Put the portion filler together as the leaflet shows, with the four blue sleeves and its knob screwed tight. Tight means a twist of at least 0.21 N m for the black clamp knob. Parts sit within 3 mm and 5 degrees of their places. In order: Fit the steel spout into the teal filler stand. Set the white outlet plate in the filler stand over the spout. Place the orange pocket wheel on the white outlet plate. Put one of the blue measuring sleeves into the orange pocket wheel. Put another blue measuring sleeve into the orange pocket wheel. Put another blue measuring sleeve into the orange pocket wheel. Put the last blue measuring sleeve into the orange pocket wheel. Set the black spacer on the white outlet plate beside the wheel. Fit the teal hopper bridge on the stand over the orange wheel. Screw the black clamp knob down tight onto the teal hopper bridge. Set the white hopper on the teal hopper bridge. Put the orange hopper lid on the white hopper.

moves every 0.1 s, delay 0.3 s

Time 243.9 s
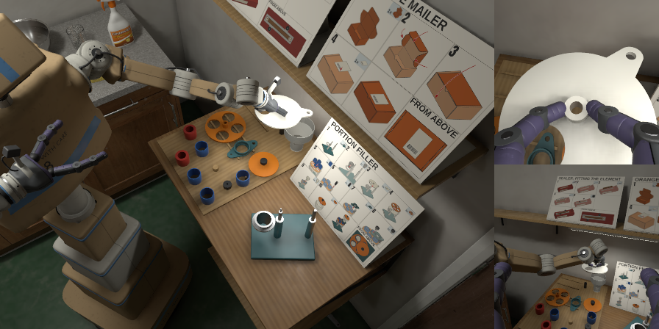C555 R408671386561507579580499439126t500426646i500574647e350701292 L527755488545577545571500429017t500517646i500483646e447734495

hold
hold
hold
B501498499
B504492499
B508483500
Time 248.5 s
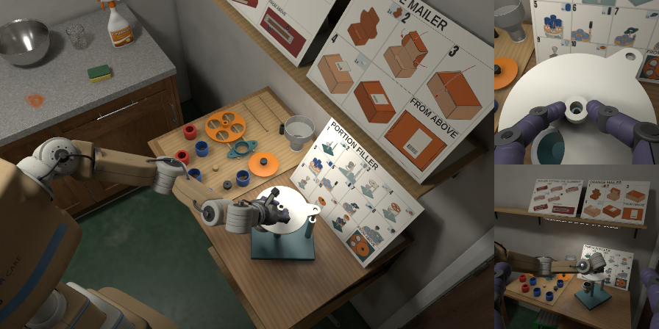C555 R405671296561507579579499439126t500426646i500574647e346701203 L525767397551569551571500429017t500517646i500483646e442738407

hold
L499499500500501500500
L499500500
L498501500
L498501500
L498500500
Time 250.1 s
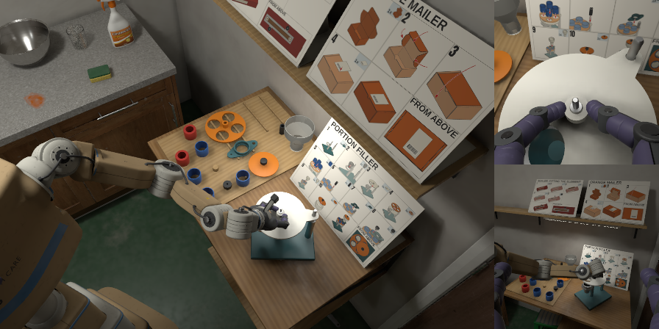C555 R405671296561507579579499439126t500426646i500574647e346701203 L525776397551569551570500429017t500517646i500483646e440741407

hold
hold
hold
hold
L499499500t500480491i500529485
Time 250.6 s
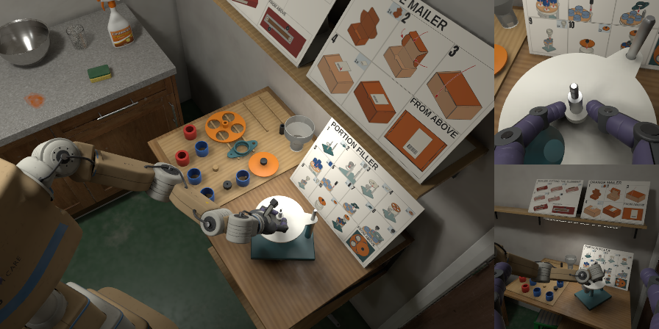C555 R405671296561507579579499439126t500426646i500574647e346701203 L525782397551569551570500429017t500517646i500483646e439743405

Lt500493498i500511497
Lt500501500i500499500
Lt500503500i500497500
L498497500t500505500i500496500
L498496500t500510500i500491500
L498491500t500508500
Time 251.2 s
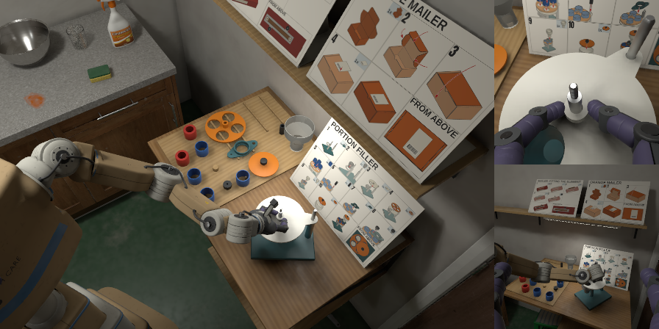C555 R405671296561507579579499439126t500426646i500574647e346701203 L525782397551569551570500429021t500519646i500481647e439743405

L499485503t500505500i500494500
L502478514499499501500i500498500
L505475527499497501500
L507482541498496502500
L505490552498496502500
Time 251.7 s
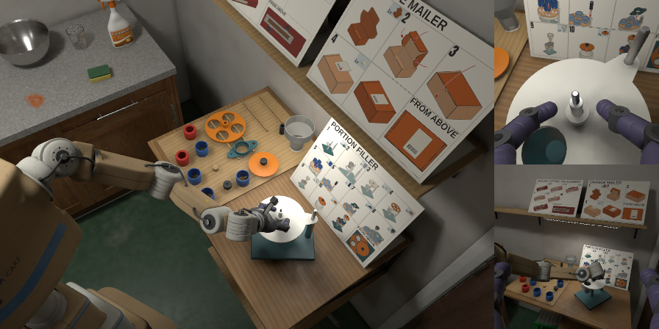C555 R405671296561507579579499439126t500426646i500574647e346701203 L525778398551569550570500429039t500528646i500472647e439742406

L499498556498497502500
L493501557
L486505554500499500500
L480507552
L475509549
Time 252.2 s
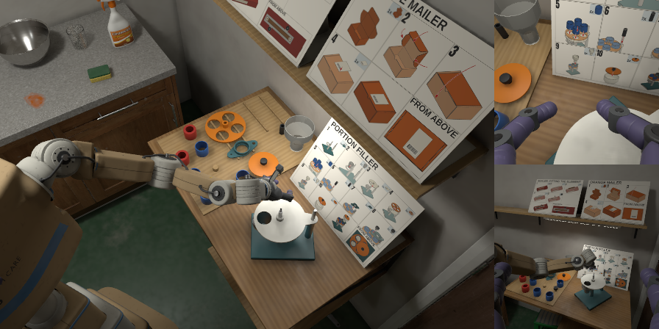C555 R405671296561507579579499439126t500426646i500574647e346701203 L527772421546573551574500433039t500528646i500472647e438741413

L472509547501501499500
L470510547
L470510546501501499500
L470510547502500499500
L471510547
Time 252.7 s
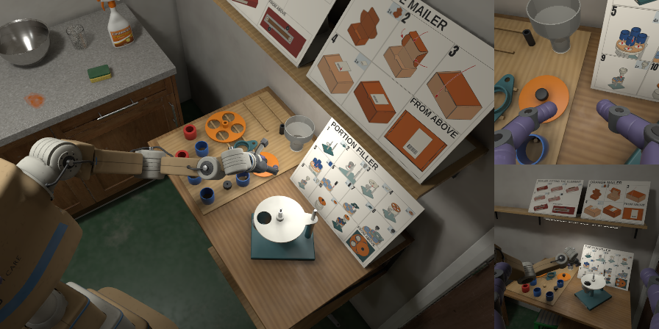C555 R405671296561507579579499439126t500426646i500574647e346701203 L516777448547573550573500432039t500528646i500472647e425749425

L473510547e479509503
L473510547501500499500e482507502
L473511549
L473512548502499499500
L472513548
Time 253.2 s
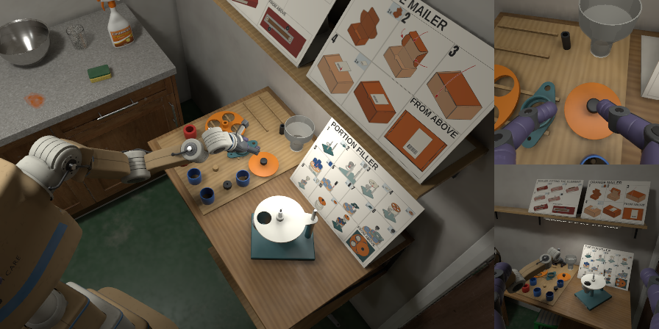C555 R405671296561507579579499439126t500426646i500574647e346701203 L502784474548572551573500432039t500528646i500472647e411757427

L472513547502499499500
L471514546
L471515545502500499500e491495515
L473515542502500498500
L477515536502499498500
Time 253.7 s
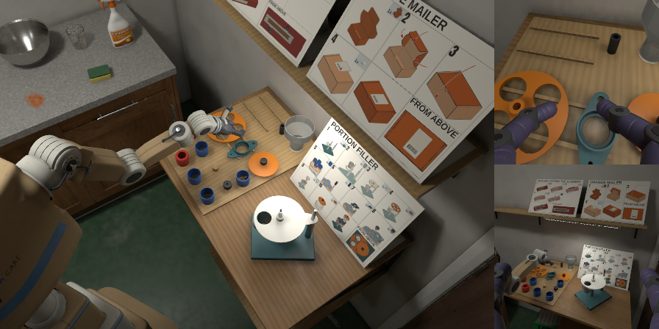C555 R405671296561507579579499439126t500426646i500574647e346701203 L488791499549570552573500432039t500528646i500472647e405758429

L482511527502499498500
L488507517
L493502508
hold
hold
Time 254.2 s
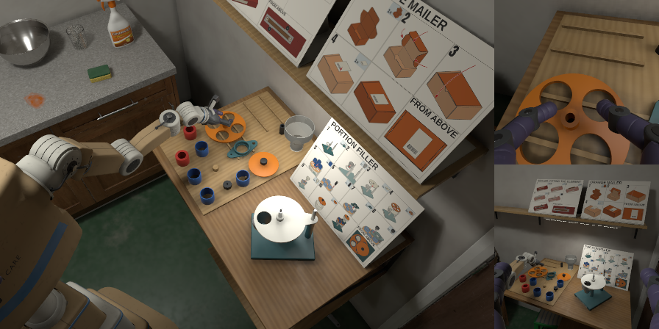C555 R405671296561507579579499439126t500426646i500574647e346702203 L477799518550567554574500432039t500528646i500472647e402755436

hold
L499508499
L499517499
L499520499
L498519499
L498514499
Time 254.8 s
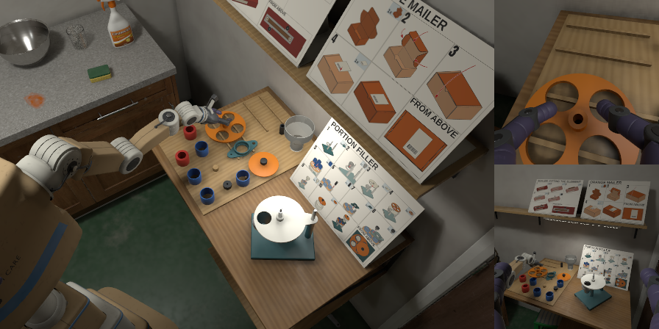C555 R405671296561507579579499439126t500426646i500574647e346702203 L476802519550567555574500433039t500528646i500472647e402754437

L498510499
L499504499
hold
hold
hold
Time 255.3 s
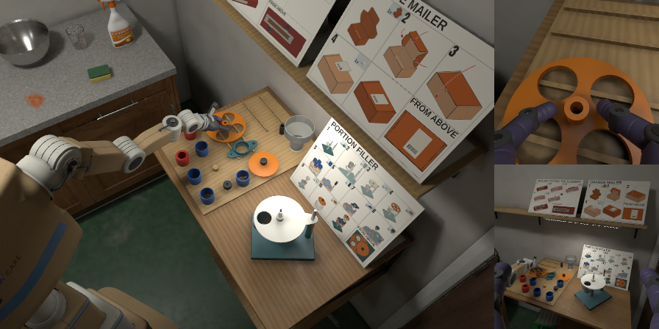C555 R405671296561507579579499439126t500426646i500574647e346702203 L476811519550567555574500433039t500528646i500472647e404753437

hold
Lt500495500i500505500
L498499500
Lt500495500i500505500
Lt500495500i500506500
Lt500495500i500505500
Lt500495500i500506500
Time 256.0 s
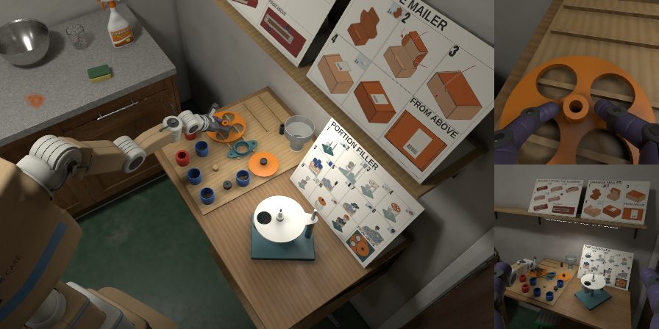C555 R405671296561507579579499439126t500426646i500574647e346702203 L477812519550567555574500433033t500525646i500475647e404753437

Lt500495500i500506500
Lt500499500i500502500
Lt500490496i500516494
Lt500480491i500529485
Lt500473486i500538477
L499497499
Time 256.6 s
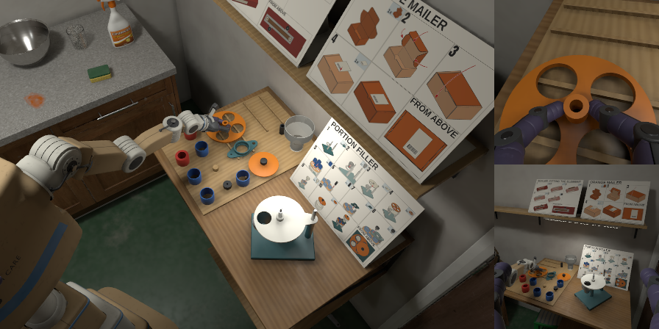C555 R405671296561507579579499439126t500426646i500574647e346702203 L476812519550567555574500433019t500518646i500482647e404753437

L499490499t500474487i500537479
L500481498
L502472492500501500500
L506465484500502500500e492507494
L513463472500504500500
L519466462499506501500
L522470455499507501500
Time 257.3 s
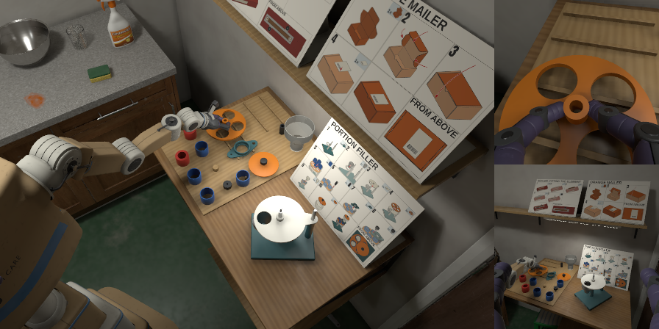C555 R405671296561507579579499439126t500426646i500574647e346702203 L477806517550567555574500432017t500517645i500483646e403755436

L522473454499507501500
L523474452499507500500
L522475452499507500500
L521476451499507500500
L521476451499507500500
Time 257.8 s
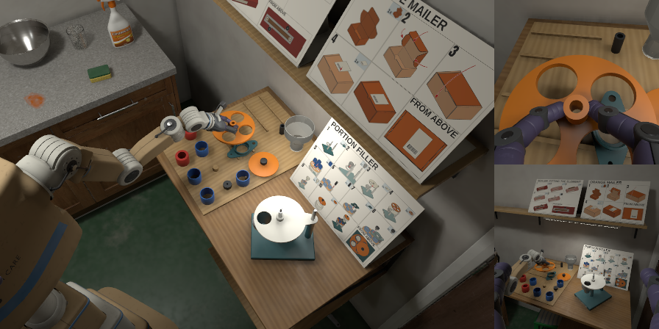C555 R405671296561507579579499439126t500426646i500574647e346702203 L487790498554568549567501425017t500517645i500483646e402760428

L521476450500507500500e510500493
L520476450500507500500e511498495
L519476451500507500500
L518475450499507500500
L518475449499508500500
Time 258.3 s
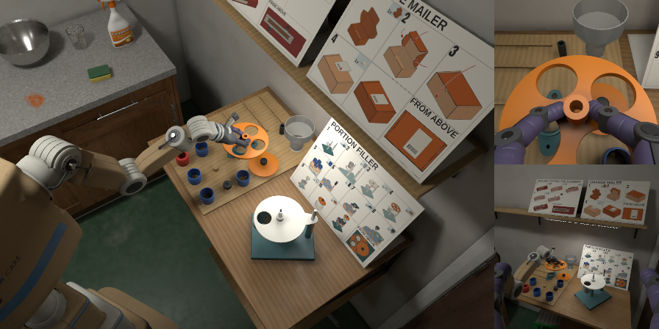C555 R405671296561507579579499439126t500426646i500574647e346701203 L499778472559569542557500418017t500517645i500483646e406762422

L517476448500508500500
L516478449500507499500
L516479448500507499500
L515484448500508499500
L514487446500508499500
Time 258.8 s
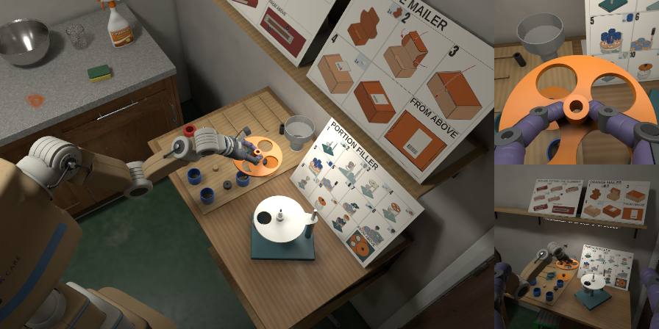C555 R405671296561507579579499439126t500426646i500574647e346701203 L509766446564569534547501412017t500517645i500483646e413760418

L514491444500508499500
L513494444500508499500
L512499447499508499500
L510502453499507499500
L506505467500505499500
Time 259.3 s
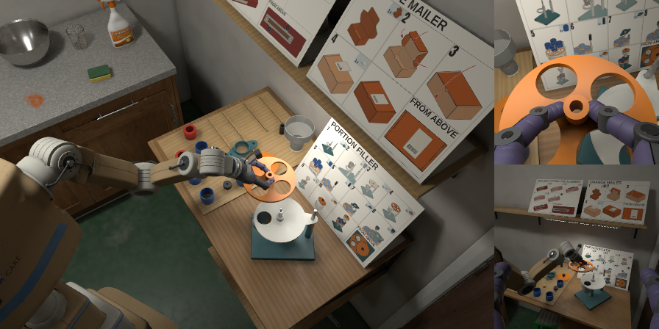C555 R405671296561507579579499439126t500426646i500574647e346701203 L517759418568568526535501406017t500517645i500483646e421756416

L503506479500503499500
L501503491499502499500
hold
L498499500
hold
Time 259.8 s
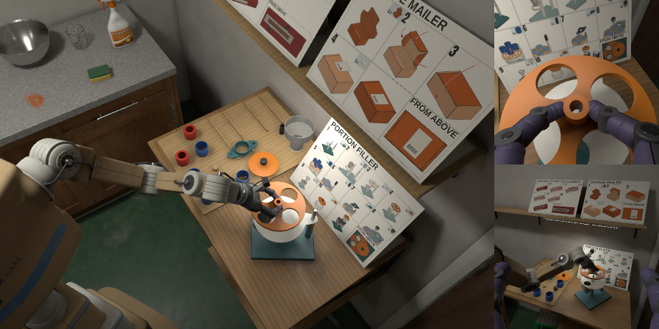C555 R405671296561507579579499439126t500426646i500574647e346701203 L522762397571567520526501403017t500517645i500483646e426753413

L499499501
L503500502
L506501503
L504504503
L501507502
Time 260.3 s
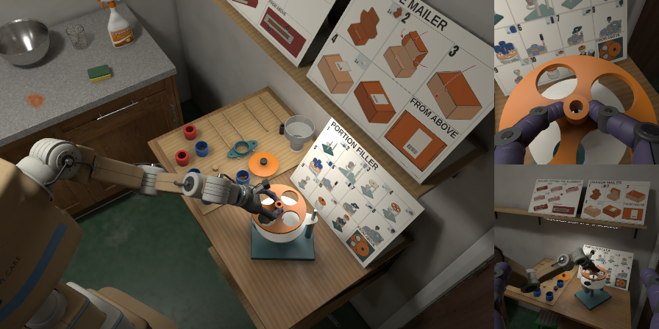C555 R405671296561507579579499439126t500426646i500574647e346701203 L523762397572567518525500403017t500517645i500483646e426754413

L499508500
L498508500
hold
hold
hold
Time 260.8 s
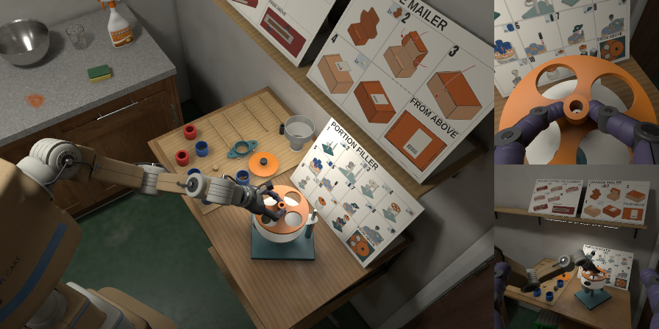C555 R405671296561507579579499439126t500426646i500574647e346701203 L525766398572567518525500403017t500517645i500483646e426754413

L498500499
L498502498
L498502499
L498501500
hold
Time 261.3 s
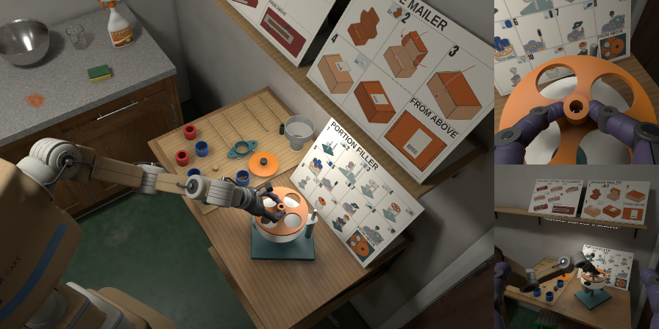C555 R405671296561507579579499439126t500426646i500574647e346701203 L525768397572567518525500403017t500517645i500483646e425754414

hold
L499498500
hold
L498499500
L498505500e502497505
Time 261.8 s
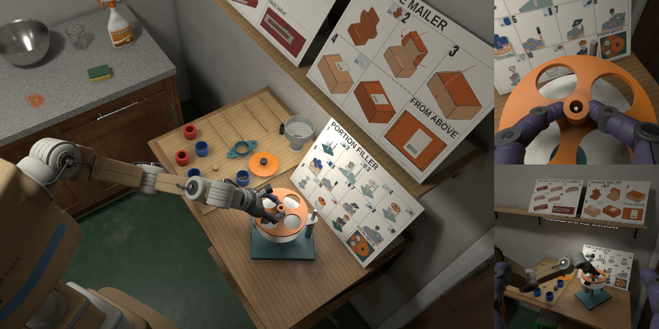C555 R405671296561507579579499439126t500426646i500574647e346701203 L525769397572567519525500403017t500517645i500483646e425754414

L498511500e501497506
L499514500e499499505
L498512500e499500502
L498507500e500500501
Le501500499
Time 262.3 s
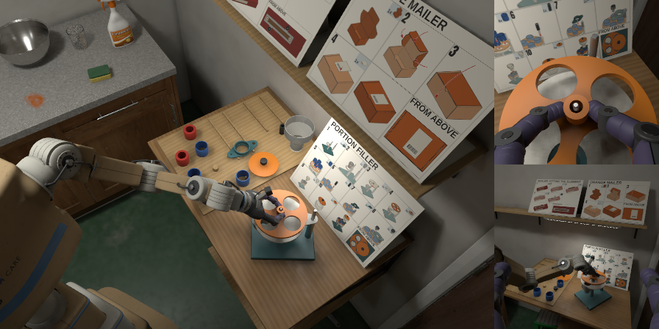C555 R405671296561507579579499439126t500426646i500574647e346701203 L525773397572567519525500403017t500517645i500483646e425754416

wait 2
Lt500480491i500529485
L499499500t500493498i500511497
Lt500501500i500499500
L498498500t500503500i500497500
Lt500505500i500496500
L499496500t500517500i500483500
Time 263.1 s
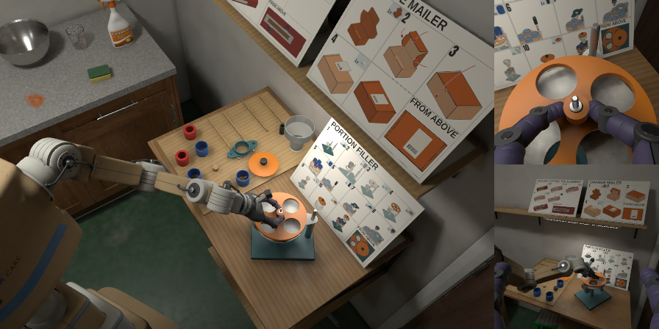C555 R405671296561507579579499439126t500426646i500574647e346701203 L525776397572567518525500403019t500518646i500482647e424754417

L499491500t500522500i500477500
L497486501t500517500i500482500
L489483505500499500500
L479482510500498501500
L467489516500496502500
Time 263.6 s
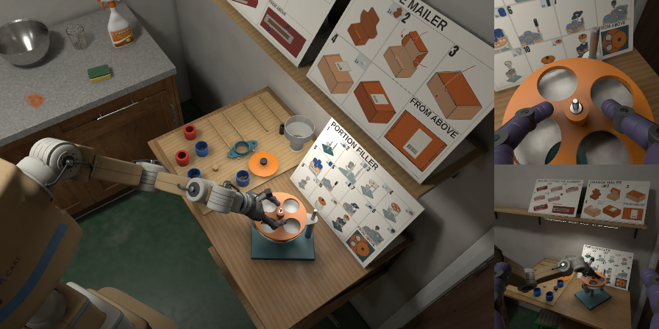C555 R405671296561507579579499439126t500426646i500574647e346701203 L525774397572567518525500403056t500537646i500465647e424754416

L458498522500495502500
L454506526499495502500
L456509529499494503500
L459512531500493503500
L464513534500493503500
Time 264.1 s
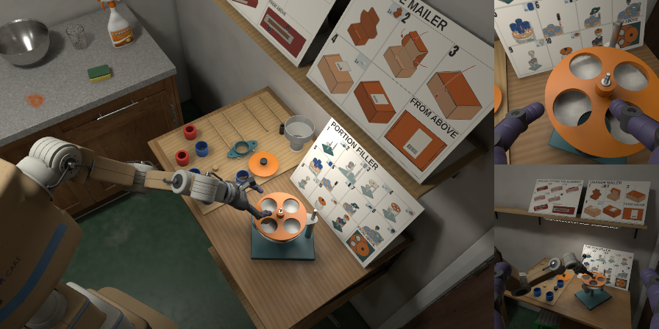C555 R405671296561507579579499439126t500426646i500574647e346701203 L510769405570568522530500405065t500541646i500459647e416758418

L470515540499492503500
L477517543499492504500
L486520546499492504500
L496522546499492503500
L504523547499493502500
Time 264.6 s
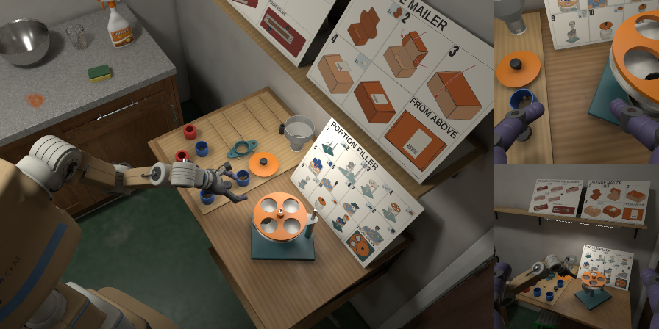C555 R405671296561507579579499439126t500426646i500574647e346702203 L492777423563572528541500409065t500541646i500459647e397765420

L509524546500494502500e510496504
L510525539500495501500e510494512
L509525532500496501500
L505521520
L502514510500499500500
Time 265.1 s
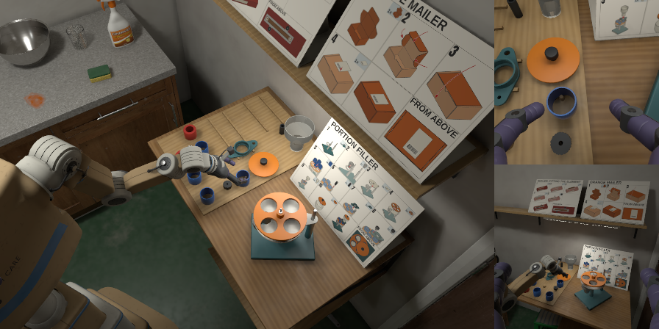C555 R405671296561507579579499439126t500426646i500574647e346701203 L492790446556576533551500414065t500541646i500459647e396767414

L500507503
hold
hold
hold
L499507500
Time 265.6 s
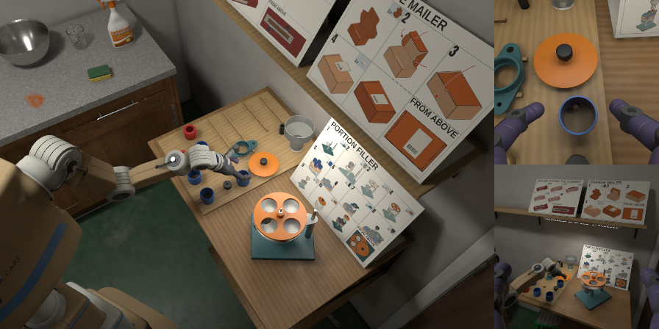C555 R405671296561507579579499439126t500426646i500574647e346701203 L495799454554577534553500415065t500541646i500459647e398766418

L499516500
L499520500
L499518500
L499514500
L499510500
